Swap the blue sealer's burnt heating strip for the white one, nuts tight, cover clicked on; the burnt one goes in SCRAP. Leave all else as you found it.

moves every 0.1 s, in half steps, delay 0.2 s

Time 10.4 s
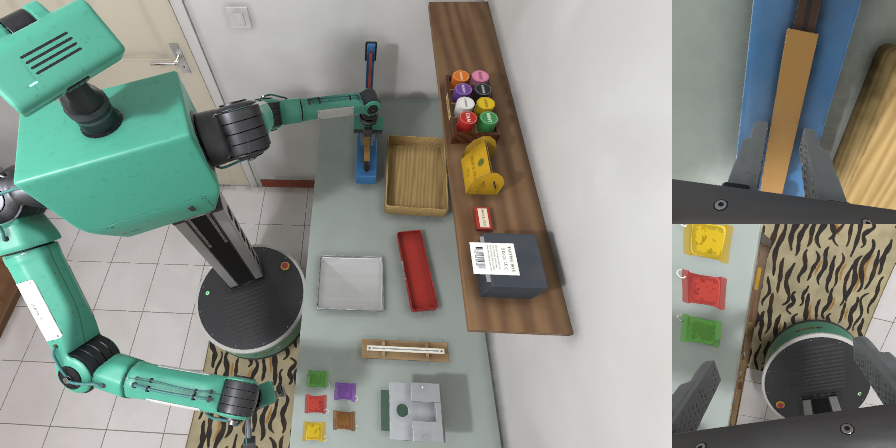C562 R440763254499600500406499465110e348714270 L521784493500600500600500495040e432714464

L498510499
L499520502
L500526500
L498528499
L498528496
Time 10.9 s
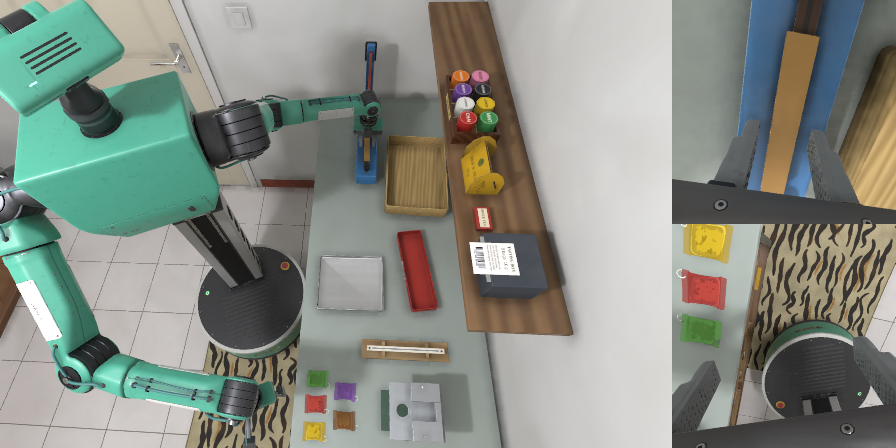C562 R440763254499600500406499465110e348714270 L521787494500600500600500495040e433715463

L498524496
hold
hold
L498500499501500498460
hold
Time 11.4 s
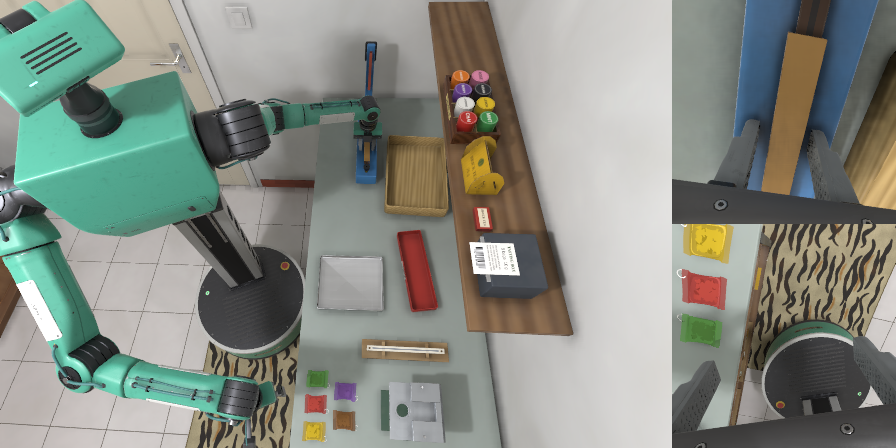C562 R440763254499600500406499465110e348714270 L521792494500600500600500495040e434717462

hold
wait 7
L498492499
L498484499
L497480498
L498478496
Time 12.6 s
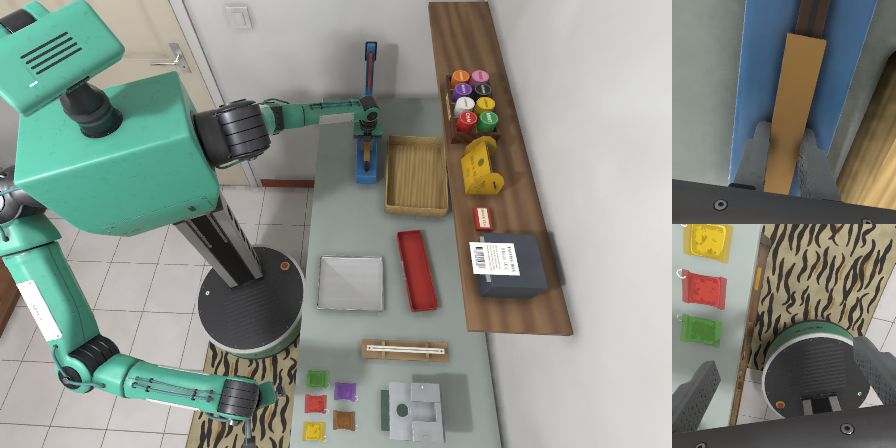C562 R440763254499600500406499465110e348714270 L521791494500600500600500495022e433717462

L498470496
L497466498
L497476498
hold
hold
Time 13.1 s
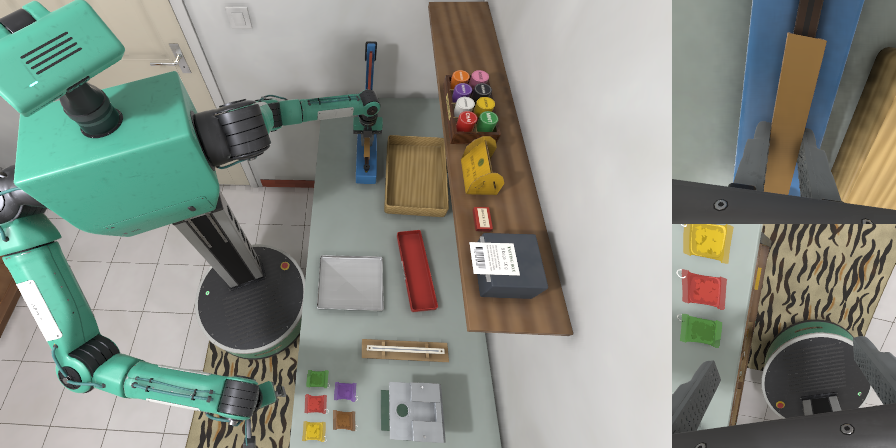C562 R440763254499600500406499465110e348714270 L521784494500600500600500495022e432714464

hold
L501500496
hold
L501498496
hold
L500500497
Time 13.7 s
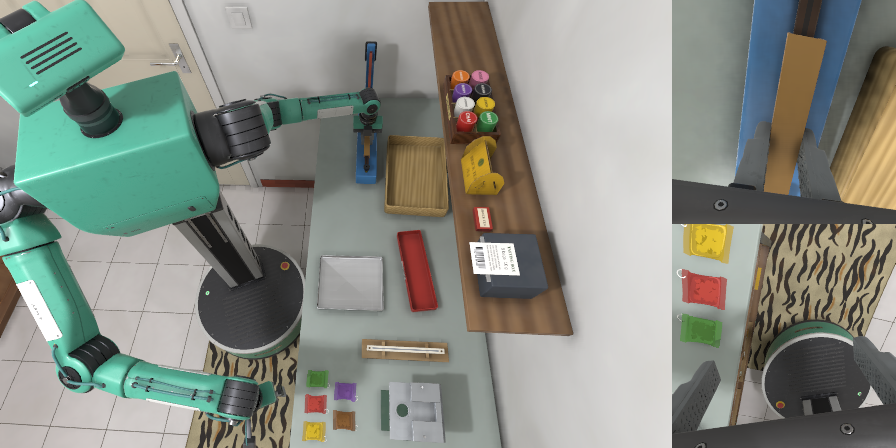C562 R440763254499600500406499465110e348714270 L521783494500600500600500495022e432714464

hold
hold
L481494488
L460488480
L432490471
L409496461499500502500
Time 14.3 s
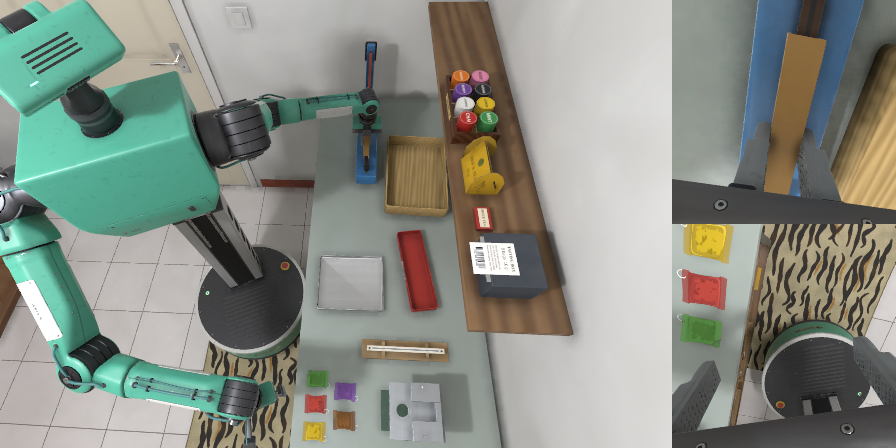C562 R440763254499600500406499465110e348714270 L518782492500600500600500495022e428714464

L395502453
L394506452
L400524454500502500500
L410548459
L433578469
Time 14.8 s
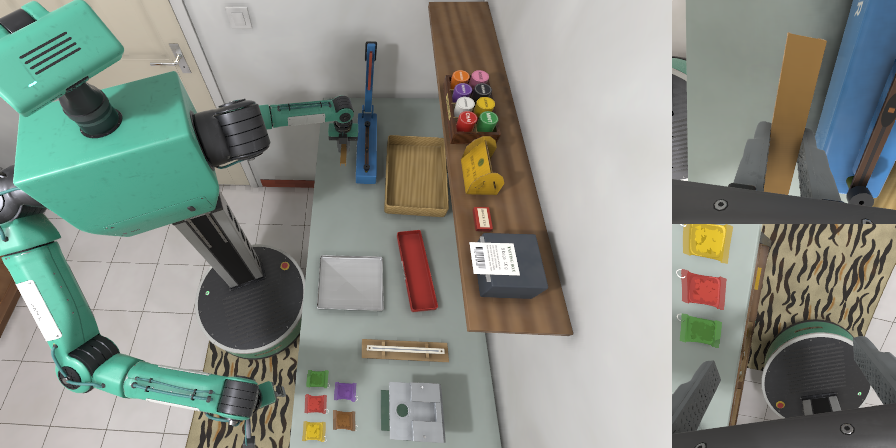C562 R440763254499600500406499465110e348714270 L492783481500600500600500494022e402714456

L459594478e495516481
L478588489e515516494
L491568496
L498544496
L498526496
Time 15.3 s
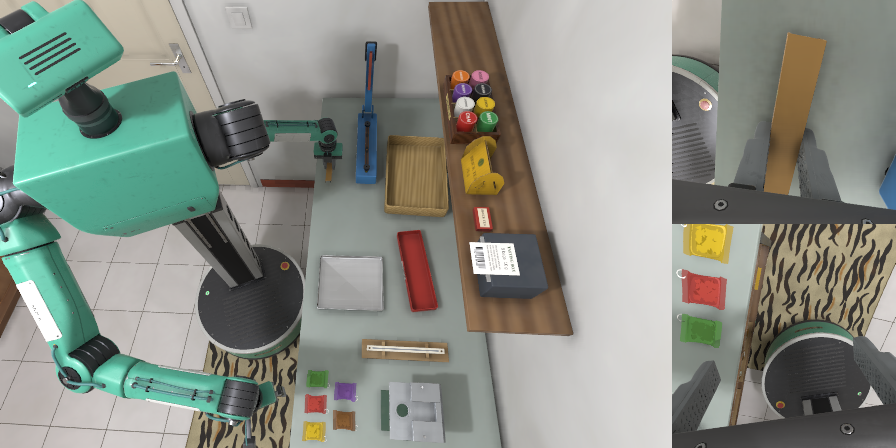C562 R440763254499600500406499465110e349714270 L482804477500600500600500494022e397718449

L500512497
hold
L498502499
hold
L498502499500500500516
hold
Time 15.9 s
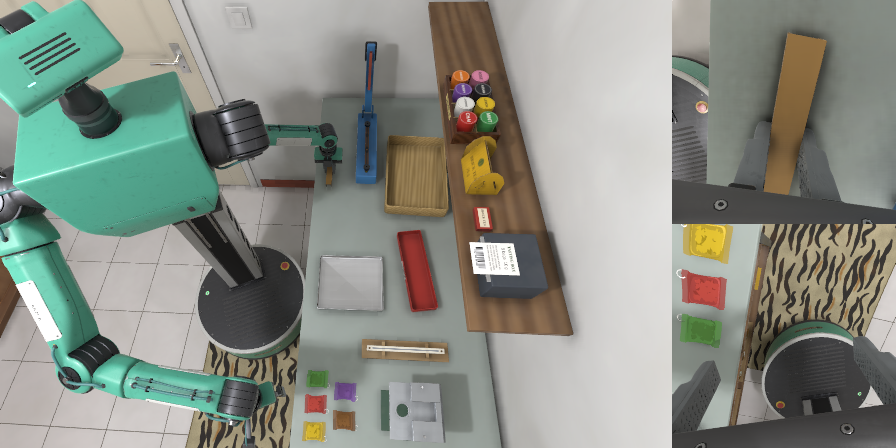C562 R440763254499600500406499465110e349714270 L482807477500600500600500494022e398719448

hold
hold
L498498496
L498480496
L500456497
L504432498
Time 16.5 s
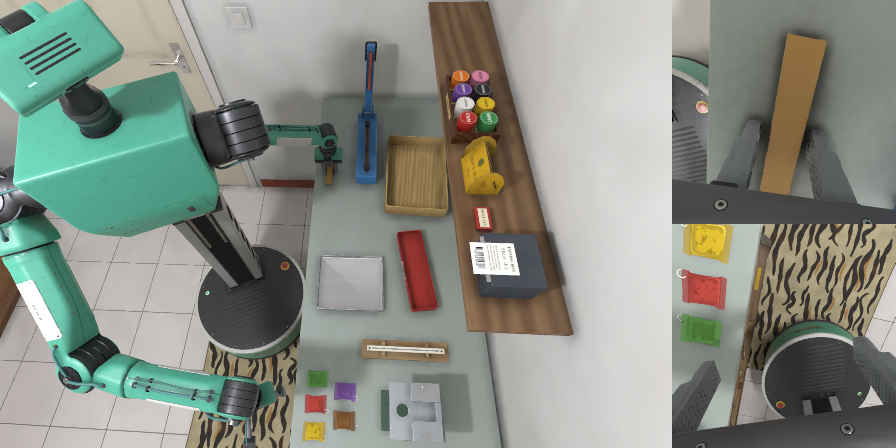C562 R440763254499600500406499465110e349714270 L482807477500600500600500494038e398719448

L508420496
L519424492500508500500
L528436489500522500500
L535454487500554500500e534478541
L537468485500584500500e540488533
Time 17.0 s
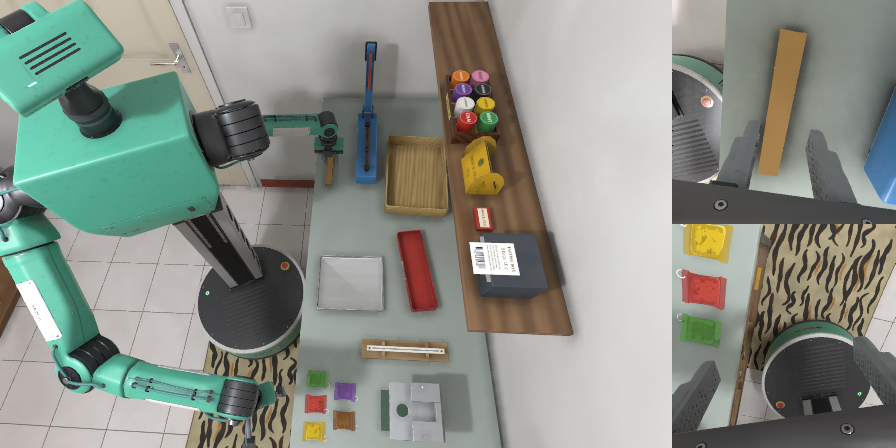C562 R440763254499600500406499465110e349714270 L485789476500600500599500490038e396712454

L542480484500598500500e547508518
L546486482501600498500e552524504
L553494480501600498500e559518512
L557498478500602500500e564512519
L559500479500602500500e569502525
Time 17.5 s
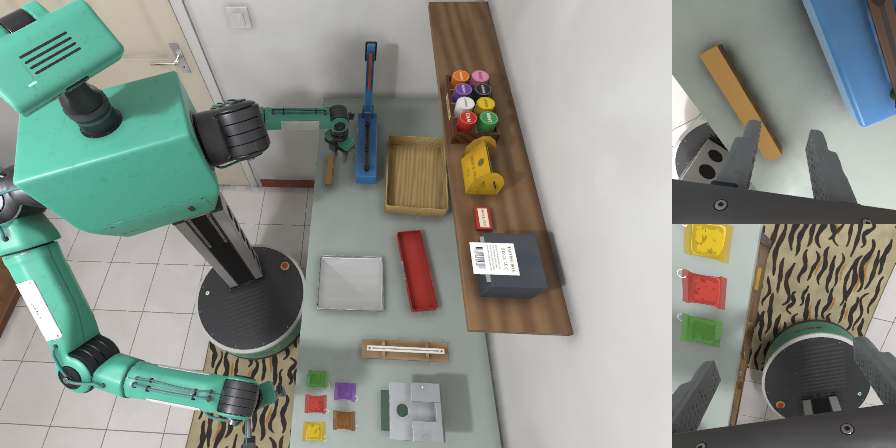C562 R440763254499600500406499465110e349714270 L496782472500600500564500423038e405714457

L559502479500600500500e567504521
L557500478501600498500e567500521
L555500477501598498500e566504515
L552498482501590498500e564494519
L543502483500576500500e556494515
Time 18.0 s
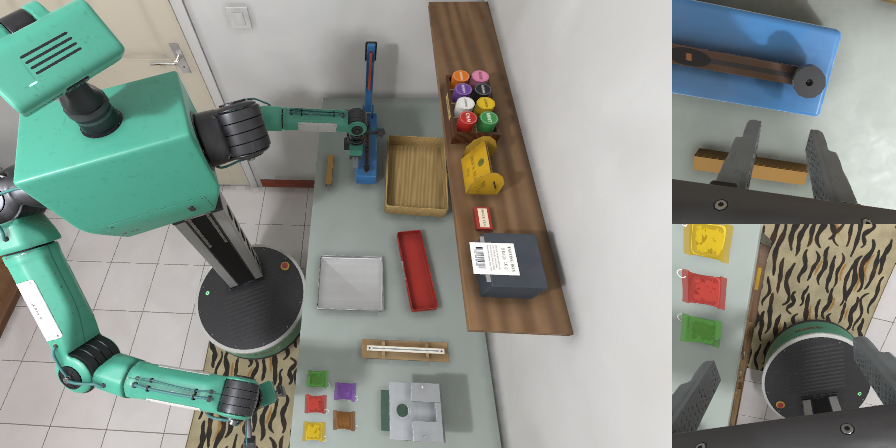C562 R440763254499600500406499465110e349714270 L512782467500600500476500403038e420714462

L526500489500546500500e540498508
hold
L497500498501502498500
L497500498
L500502497500500500500
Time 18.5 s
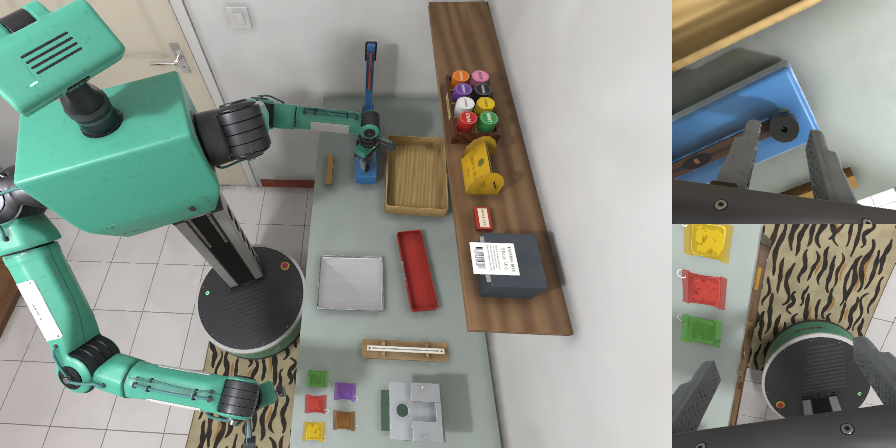C562 R440763254499600500406499465110e348714270 L520782465500600500437500423038e427714464

L501512496
L501524496
L500528497
L498526496
L498516496
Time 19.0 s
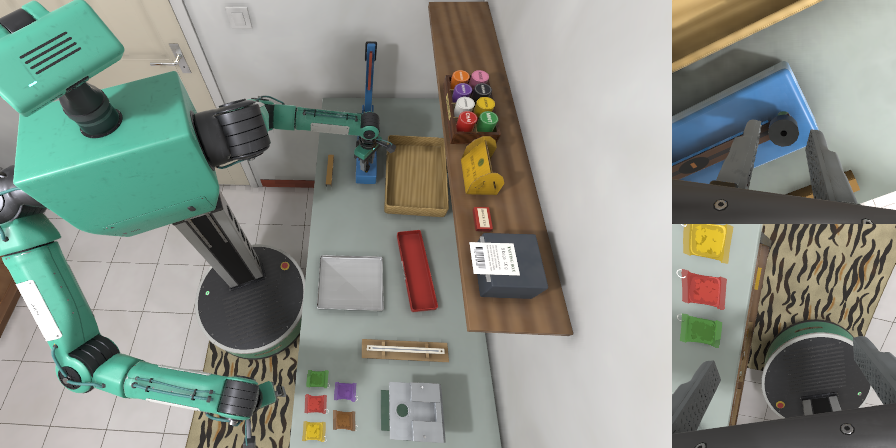C562 R440763254499600500406499465110e348714270 L520785465500600500436500423038e427715463

hold
hold
L500500497500500500462
hold
hold
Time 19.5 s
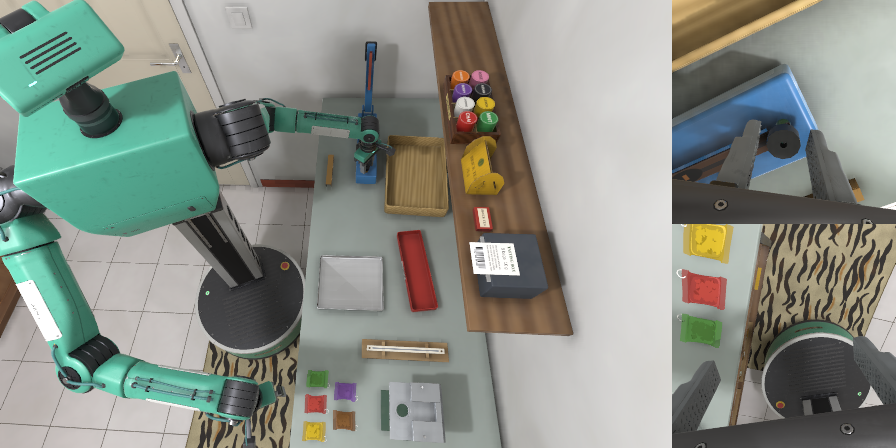C562 R440763254499600500406499465110e348714270 L520788465500600500436500423032e428716462

hold
L500500497501494498500
L500500497500456500500
L500500497500416500500
L500500497500394500500e508554450
L500500497500390500500
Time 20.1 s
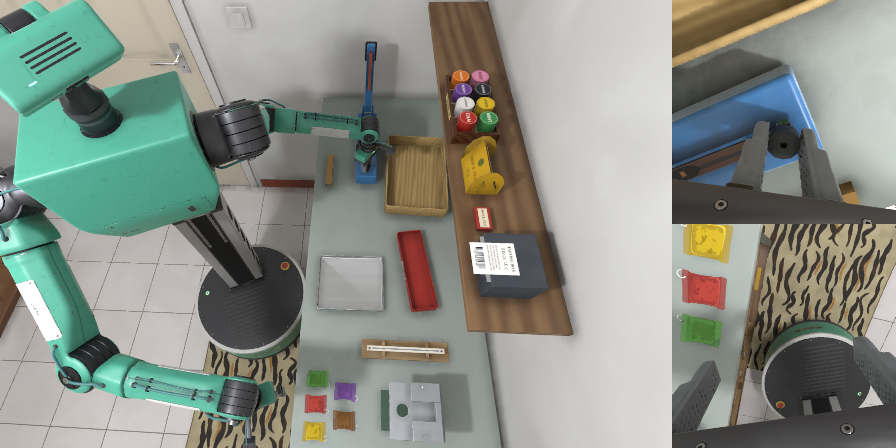C562 R440763254499600500406499465110e348714270 L520788465500600500454500411025e427720459

L498500496500390500500
L498500496500390500500
L498500496500390500500
L499500494499390502500
L501500496497388500500e535546434
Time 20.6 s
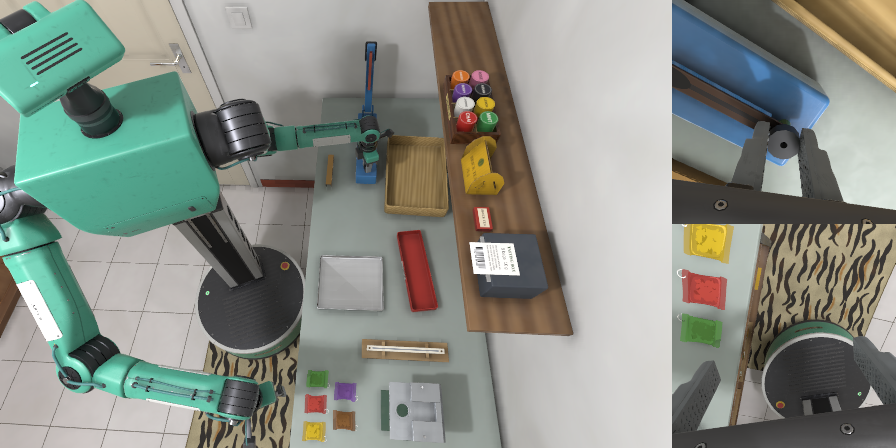C562 R440763254499600500406499465110e348714270 L520788465500600501548501412024e428733444

L501500496498390499500
L501500496500392500500
L501500496500390500500
L501500496500388500500
L502498497500390500500
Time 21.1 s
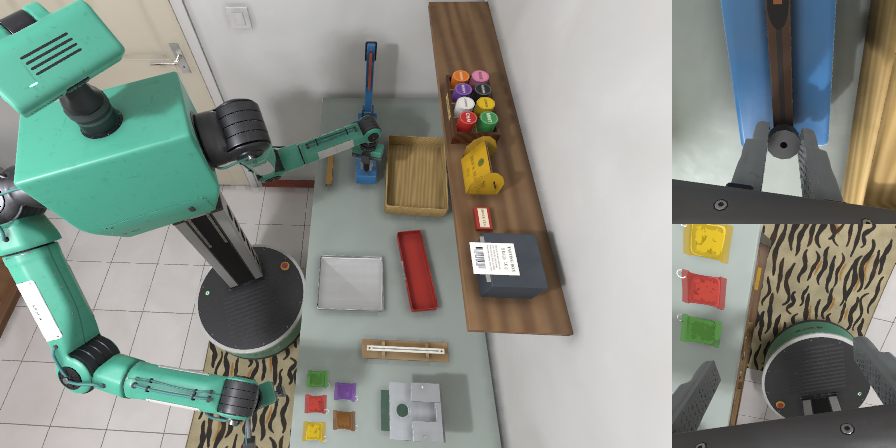C562 R440763254499600500406499465110e348714270 L520788465499600500600501493024e434743426

L504498495500390500500
L504498495500390500500
L504498495500390500500
L504498498501398498510
L502500497501434498509
